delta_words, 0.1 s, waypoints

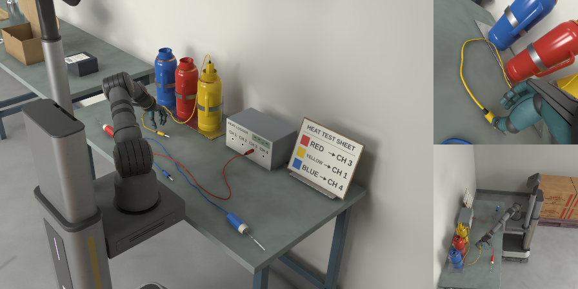R -237 1034 1802, 8 100 -6, 55 1 83, 25, tips 13 21 105, 18 58 106, 4 59 105. Base. Camera 1083, 0 53 85, 100 -1 0

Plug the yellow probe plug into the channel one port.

R right 4 down 36 near 2 cw 1 close 1t500500500i500500500m500501500 B500500500
